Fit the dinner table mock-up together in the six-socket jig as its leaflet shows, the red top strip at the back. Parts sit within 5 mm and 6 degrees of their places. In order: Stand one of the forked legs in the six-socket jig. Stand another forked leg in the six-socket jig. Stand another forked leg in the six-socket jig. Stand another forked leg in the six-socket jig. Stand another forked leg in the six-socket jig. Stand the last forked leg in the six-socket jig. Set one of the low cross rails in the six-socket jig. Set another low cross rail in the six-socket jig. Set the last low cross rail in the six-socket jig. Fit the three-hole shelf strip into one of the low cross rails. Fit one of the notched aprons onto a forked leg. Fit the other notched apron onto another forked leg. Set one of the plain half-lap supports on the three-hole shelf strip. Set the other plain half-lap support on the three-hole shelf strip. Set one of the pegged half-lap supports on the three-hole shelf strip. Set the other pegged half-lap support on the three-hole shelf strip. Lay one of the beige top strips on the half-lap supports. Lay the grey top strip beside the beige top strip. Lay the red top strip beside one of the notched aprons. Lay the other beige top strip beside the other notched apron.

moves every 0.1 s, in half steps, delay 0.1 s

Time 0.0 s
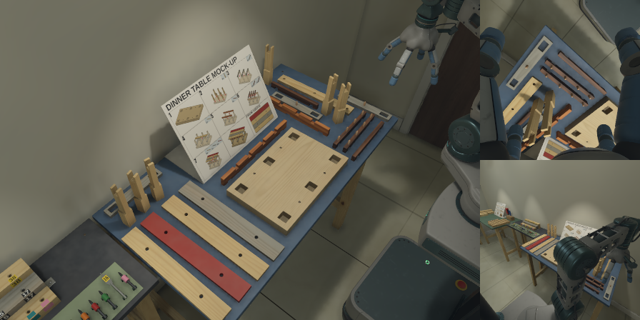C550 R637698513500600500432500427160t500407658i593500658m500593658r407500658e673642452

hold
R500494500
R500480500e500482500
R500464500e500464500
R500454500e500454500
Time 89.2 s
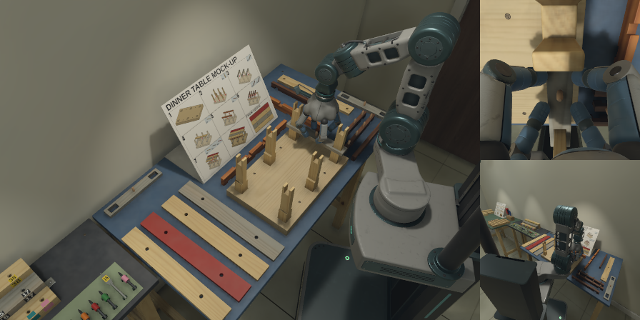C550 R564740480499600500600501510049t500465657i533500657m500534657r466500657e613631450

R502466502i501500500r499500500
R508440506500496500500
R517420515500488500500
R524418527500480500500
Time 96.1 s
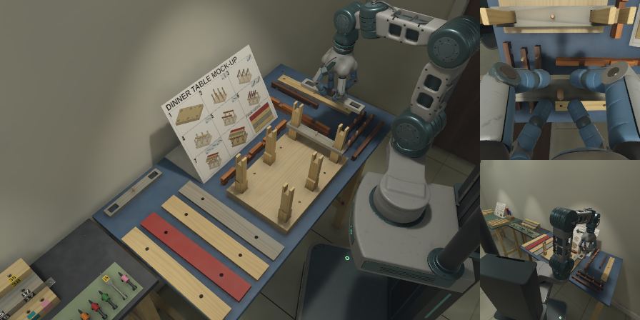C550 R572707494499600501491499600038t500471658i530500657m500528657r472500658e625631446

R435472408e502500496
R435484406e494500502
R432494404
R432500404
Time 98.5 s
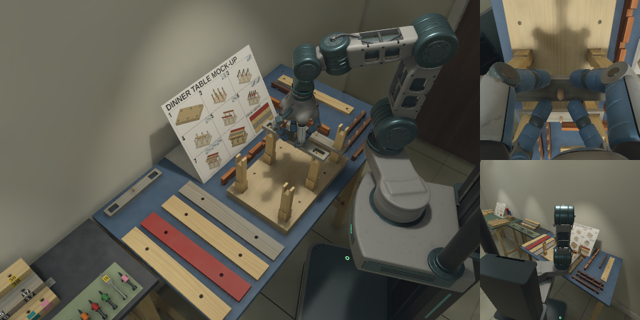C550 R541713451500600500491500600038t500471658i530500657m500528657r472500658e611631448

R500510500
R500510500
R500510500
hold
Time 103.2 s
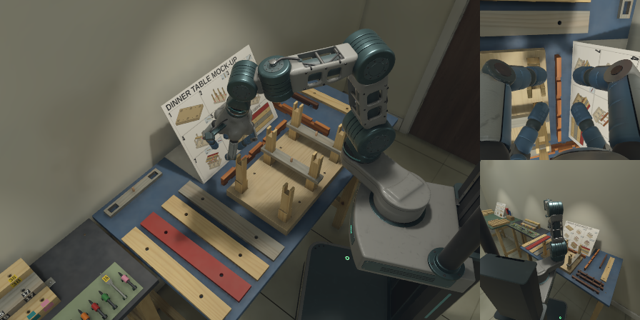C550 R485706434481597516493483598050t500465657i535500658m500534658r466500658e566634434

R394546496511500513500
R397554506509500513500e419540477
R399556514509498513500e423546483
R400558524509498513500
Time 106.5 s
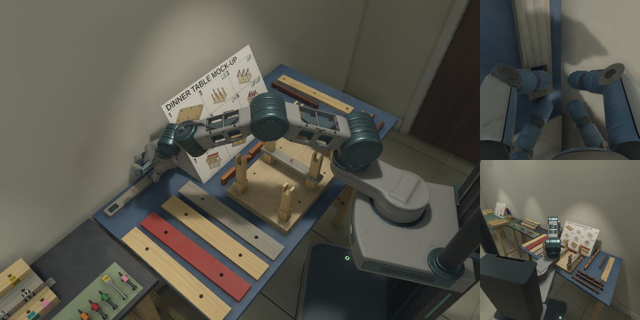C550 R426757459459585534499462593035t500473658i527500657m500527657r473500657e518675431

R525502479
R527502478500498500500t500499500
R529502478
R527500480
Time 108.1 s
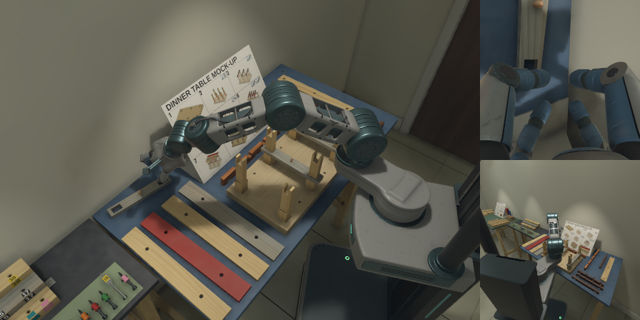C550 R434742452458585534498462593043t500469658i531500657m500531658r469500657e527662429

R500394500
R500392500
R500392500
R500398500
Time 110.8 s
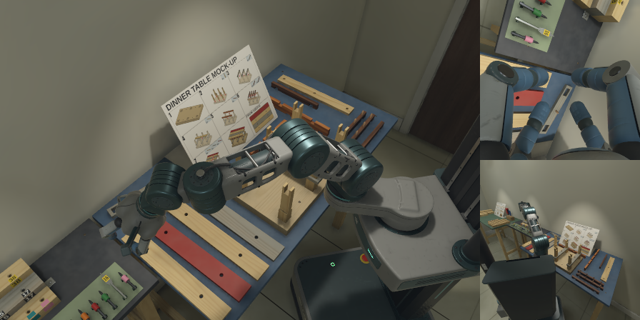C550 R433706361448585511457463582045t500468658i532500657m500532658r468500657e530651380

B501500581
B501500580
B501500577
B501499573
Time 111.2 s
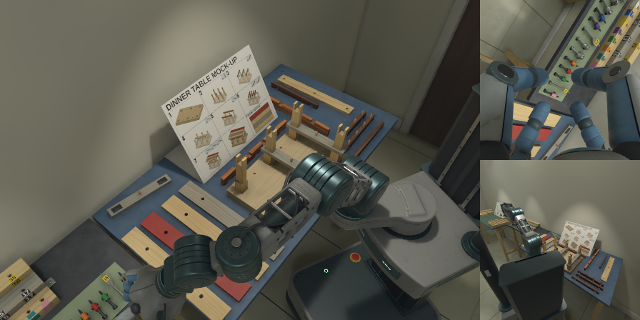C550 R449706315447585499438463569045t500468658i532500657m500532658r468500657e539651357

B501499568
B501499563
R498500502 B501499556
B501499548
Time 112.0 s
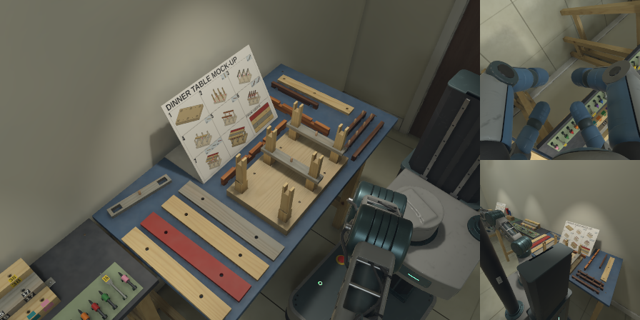C550 R488706261450585481419463545045t500468658i532500657m500532658r468500657e559651330

R498498504500502500500 B502499504
B511499500
B524499500
B538500506
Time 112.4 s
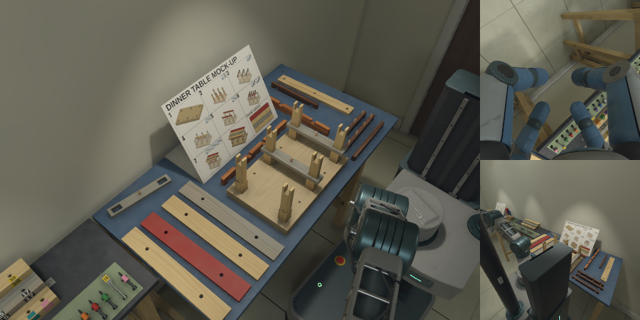C550 R489706259450585481419462545045t500468658i532500657m500532658r468500657e559651328

B549500511
B556501510
R498502500 B559501509
B557501508
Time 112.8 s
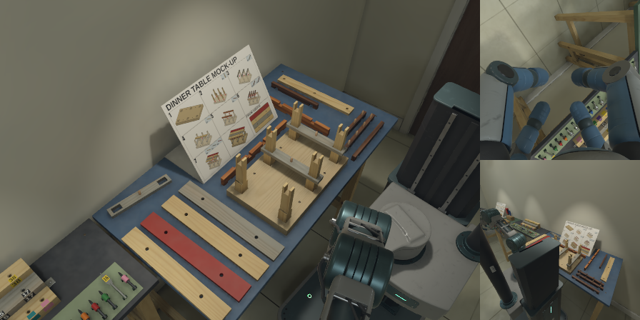C550 R473706245450585481419463545045t500468658i532500657m500532658r468500657e544651314

B552502507
B542502507
B529502504
B515502501
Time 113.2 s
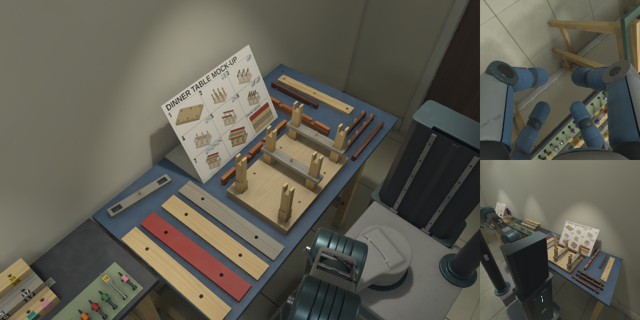C550 R458707226451585481418463544045t500468658i532500657m500532658r468500657e528651296

hold
hold
hold
hold
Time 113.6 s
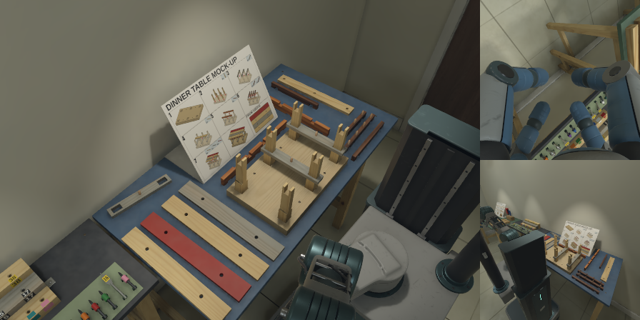C550 R458706224451585480418463544045t500468658i532500657m500532658r468500657e527651294

hold
hold
hold
hold
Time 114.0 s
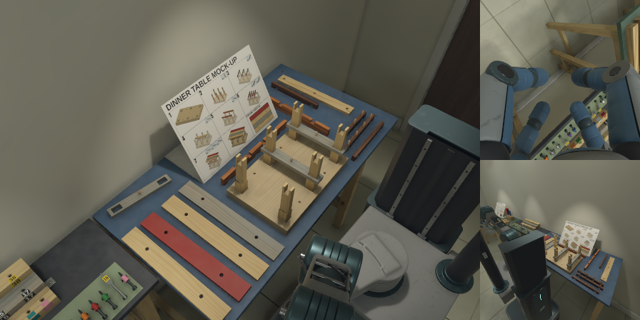C550 R457706224451585481418463544045t500468658i532500657m500532658r468500657e527651295

hold
B500500500
B500500495
B501500484
B501500469
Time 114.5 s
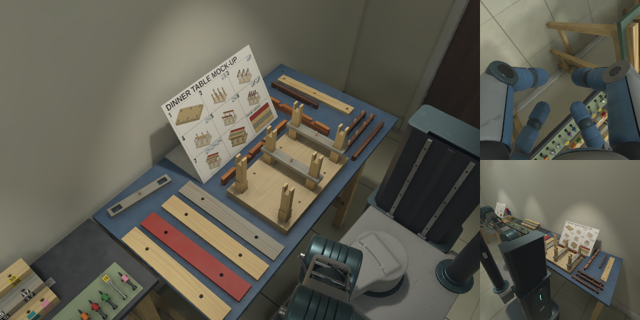C550 R457706225451585481419463544045t500468658i532500657m500532658r468500657e527651295

R496500504 B501500454
R496500506 B502500443
B503500435
R498500500 B503500429
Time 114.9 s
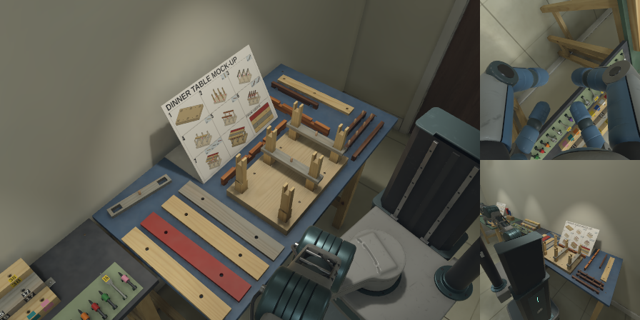C550 R439706243448585487425462554045t500468658i532500657m500532658r468500657e518651304

B502500426
B502500427
B503500431
B503500438
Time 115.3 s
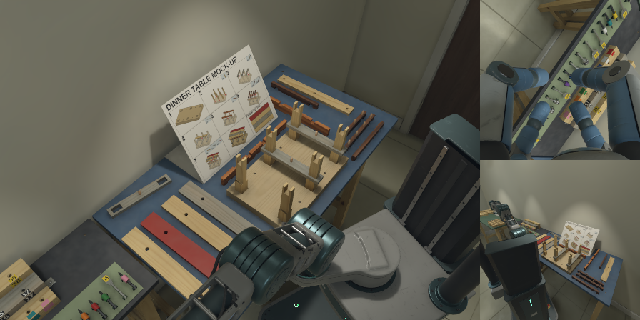C550 R415706279447585499438463569045t500468658i532500657m500532658r468500657e505651321

B502500448
B502500460
R502500496 B501500475
B501500489
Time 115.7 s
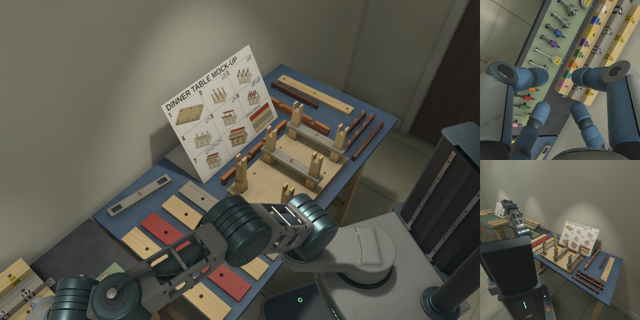C550 R401706311448585507451463579045t500468658i532500657m500532658r468500657e497651338

R502500494
hold
hold
hold
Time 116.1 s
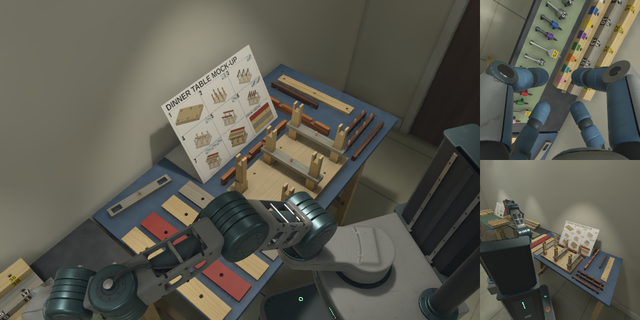C550 R401706311448585508452463579045t500468658i532500657m500532658r468500657e497651337

R504508528498504496500
R509520559496510494500
R509528589495514490500
R512532601493516488500
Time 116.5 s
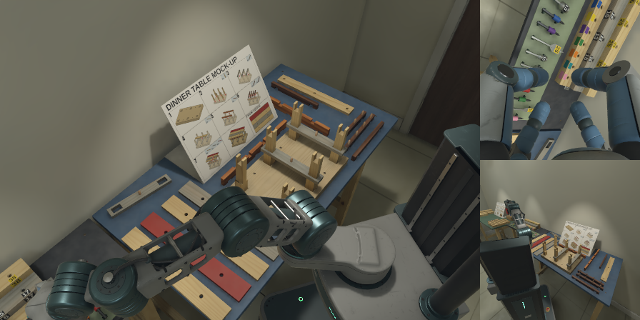C550 R402709319450586509454465582045t500468658i532500657m500532658r468500657e497650344

R514534605493518488500
R514534609493518488500
R514534609491518485500
R514536609491518485500
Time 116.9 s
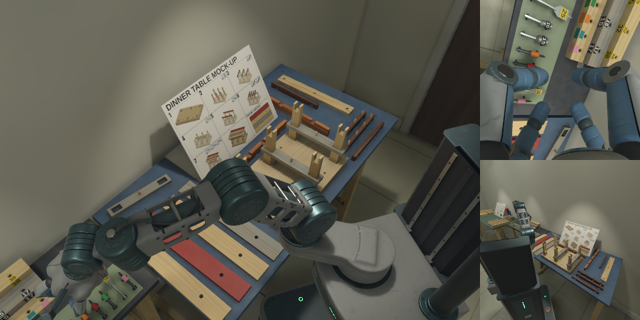C550 R404715339458590511462472588045t500468658i532500657m500532658r468500657e497648355

R514536609493518486500
R514534609493516488500
R514534607493516488500
R514534609493518488500e490516564
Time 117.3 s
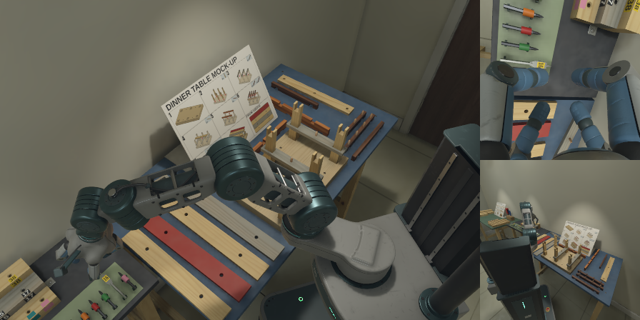C550 R407723361469594510471480594045t500468658i532500657m500532658r468500657e497648368

R514536609493518486500
R512536609493518488500
R512536609493518488500
R514536607493518488500
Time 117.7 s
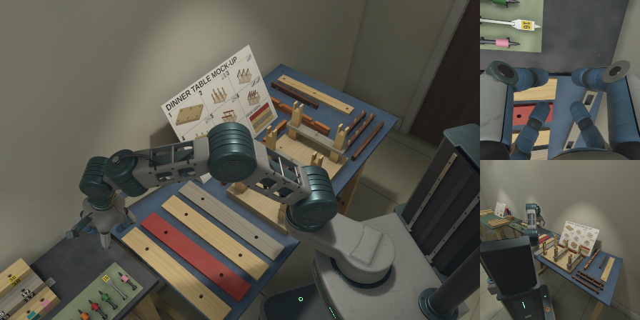C550 R411732387480598508484488598045t500468658i532500657m500532658r468500657e493652384

R514534609493518488500
R514534609493518488500
R514536609493518488500
R512538607493518488500
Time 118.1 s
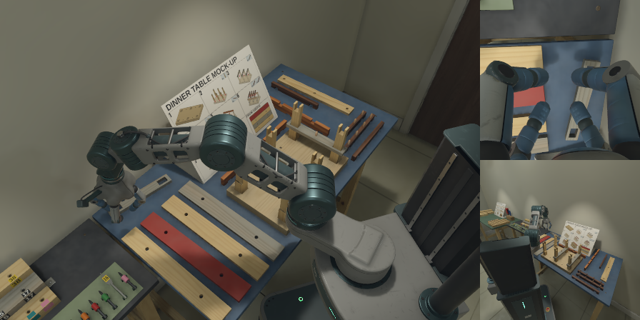C550 R414739410490599505496495600045t500468658i532500657m500532658r468500657e489660396

R512542601493516490500
R511550589495514490500
R508554563496510494500
R504552534498506496500
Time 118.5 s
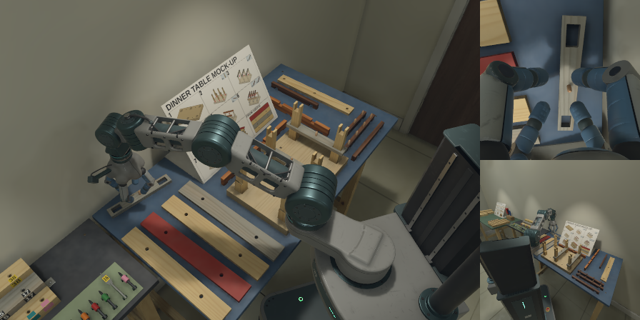C550 R417749430499600501507499600045t500468658i532500657m500532658r468500657e484673407

R501530514
R500510504
hold
hold
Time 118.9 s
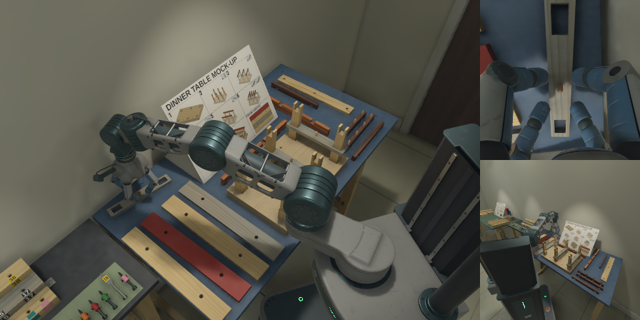C550 R417754433500600500509500600045t500468658i532500657m500532658r468500657e483676408

hold
R500514500
R500524500
R500528500
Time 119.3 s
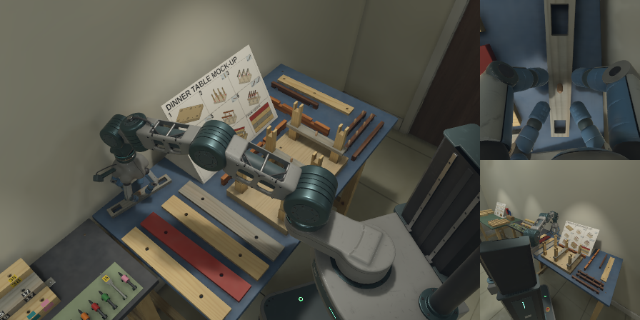C550 R417755433500600500509500600045t500468658i532500657m500532658r468500657e483676408

R500522500
R500512500
hold
R500502500
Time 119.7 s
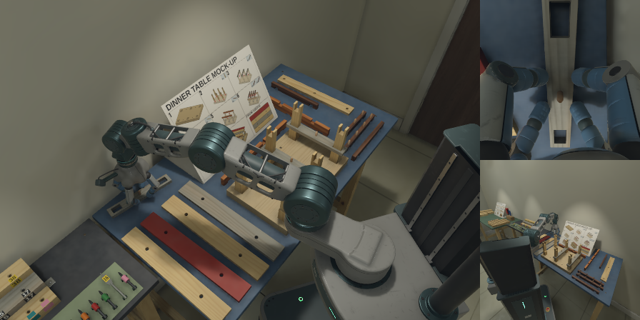C550 R417759433500600500509500600046t500468658i532500657m500532658r468500657e483678408

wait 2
Rt500506499i490500500
Rt500506500i501500500m500499500
Ri501500500
Rt500506500
Rt500507499
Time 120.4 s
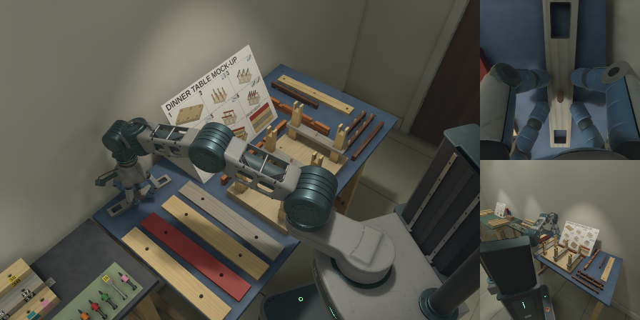C550 R417759432500600500508500600041t500472659i532500657m500533658r468500657e483678408

Rt500504498i495500499m500495498r504500499
Rt500506497i490500497m500490497r508500498
Rt500507497i489500497m500488496r510500497
Ri489500496r508500497
R502504502t500509497i488500496m500489496r508500497
R502500502t500509496i487500495m500487495r509500496
R502494502t500510496i485500495m500486495r510500496
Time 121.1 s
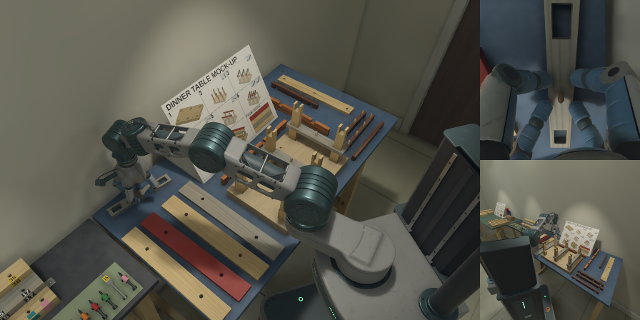C550 R417759433500600500508500600038t500473658i531500657m500530657r472500656e483678408

R504478500500502500500i486500495
R510456497500504500500t500508497i488500496m500489496r507500497e516470503
R530442494500512500500
R557438491500524500500
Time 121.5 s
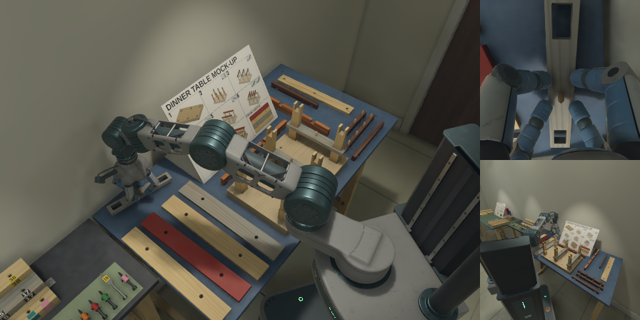C550 R418753432500600500511500599037t500473658i530500657m500530657r472500656e486671408

R577438485500532500500t500509497m500488496r508500497
R587440479500534500500t500510496i486500495m500487495r510500496
R591444477498536498500t500511496i484500494m500485495r511500496
R594444475498536498500t500511495m500484494r512500495
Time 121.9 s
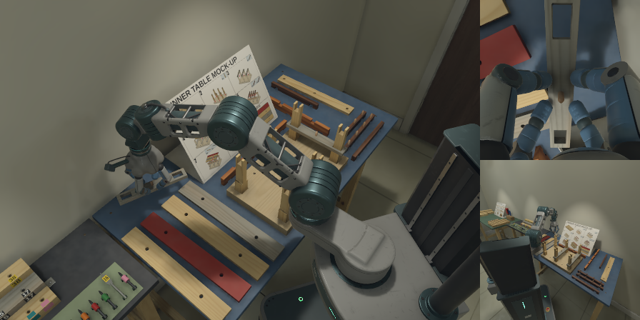C550 R435741429499600501533499594037t500473658i530500657m500530657r472500656e502650406

R594444473498538498500
R592444473498538498500
R592444473498538498500e591452483
R592444475498536498500
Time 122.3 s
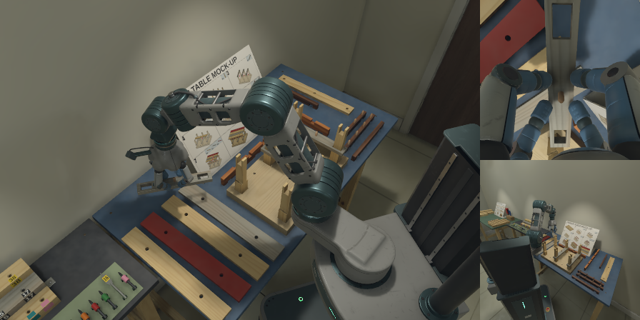C550 R452731425499600501554500584037t500473657i530500658m500530657r472500656e516639402

R591444477498536498500
R591446477498538498500
R591446479500538498500
R593444485500538498500
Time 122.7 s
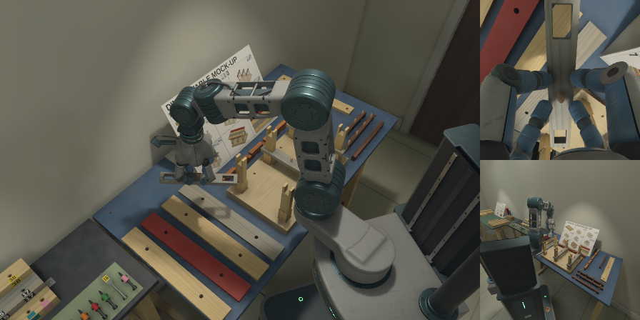C550 R471719420499600500575501567037t500473657i530500658m500530657r472500656e537632398

R595444490498538496500
R594446496498538496500e591504477
R594454502498536498500e587510479
R594466508498536498500e582516477
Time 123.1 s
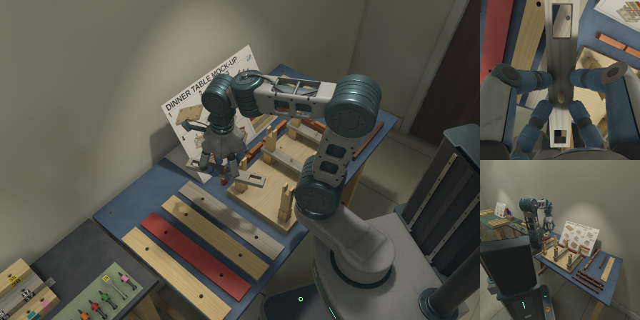C550 R490708418499600501590501544037t500473657i530500658m500530657r472500656e558631391

R589482511498536498500e570518474
R583498517498534498500
R569514518500528498500
R549530515500520496500t500510496i486500494m500487494r510500496
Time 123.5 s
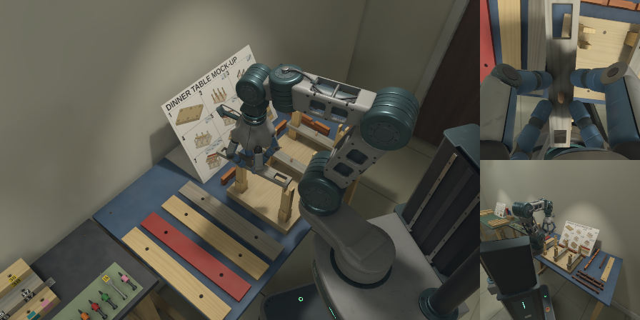C550 R509704420499600500598501520037t500473657i530500658m500530657r472500656e574635386

R526528508500512498500t500511496i484500494m500485494r511500496
R508514504r512500495
R502502500m500484494
Rt500508497i488500496m500489496r507500497
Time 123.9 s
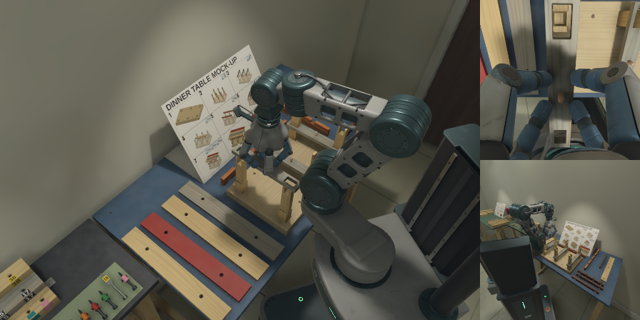C550 R516709422499600500600501510037t500473657i530500658m500530657r472500656e577636383

hold
R500500500
R498504500500498498500
R496508502
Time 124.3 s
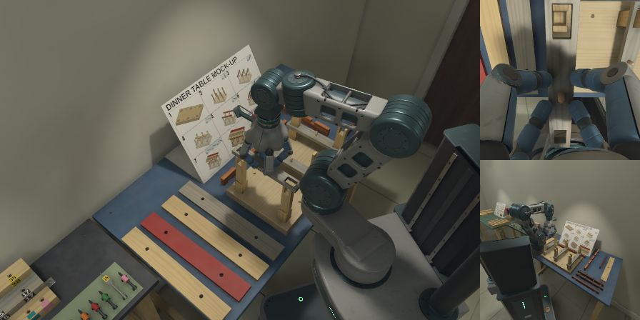C550 R516709422500600500600500510037t500473657i530500658m500530657r472500656e577636383

R496512502500498498500
R498512500
R498510500
R498510500
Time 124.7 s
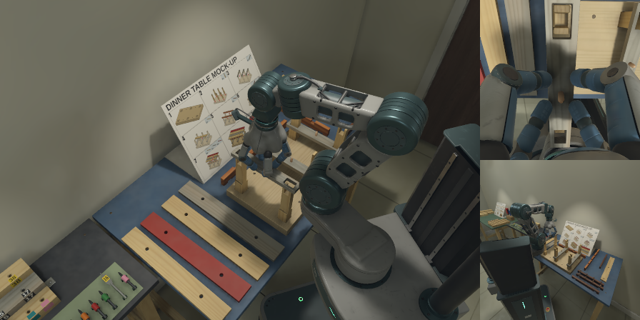C550 R516712422501600500599499511037t500473657i530500658m500530657r472500656e576635384

R500510500
R500510500
R500510500
R500512500
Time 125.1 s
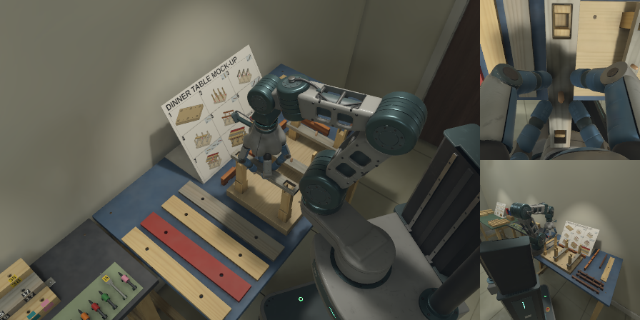C550 R515714422501600500599499511037t500473657i530500658m500530657r472500656e575635385

R500512500
R500510500
hold
hold
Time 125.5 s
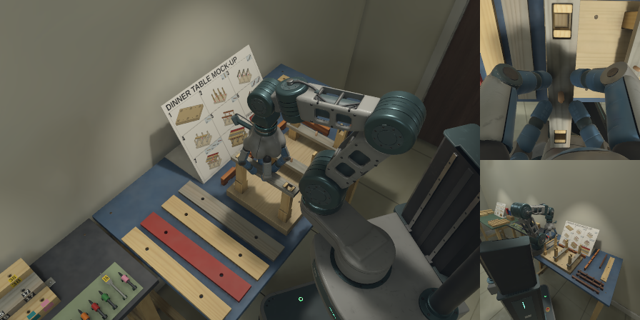C550 R515716422501600500599499511037t500473657i530500658m500530657r472500656e575635385

hold
R500522500
R500544500
R500558500e485492515
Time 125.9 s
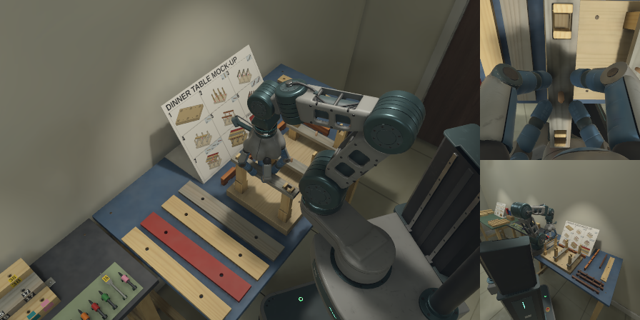C550 R515721422501600500599499511037t500473657i530500658m500530657r472500656e573634385

R500560500t500510496i486500494m500487494r510500496e484490527
R500560500502500500500t500511496i484500494m500485494r511500496e493486554
R500558500i484500493r512500495e494486566
R502550500e491488556
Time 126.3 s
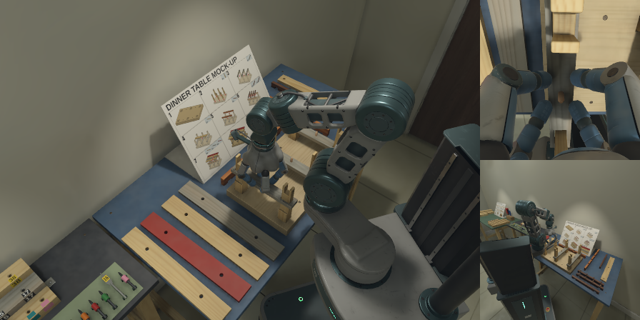C550 R515733422502600501599498511037t500473658i530500658m500530657r472500656e570632395

R502538498t500511495m500484494e488494535
R500526498e489496521
R500518500e491498514
R500510502e496500508
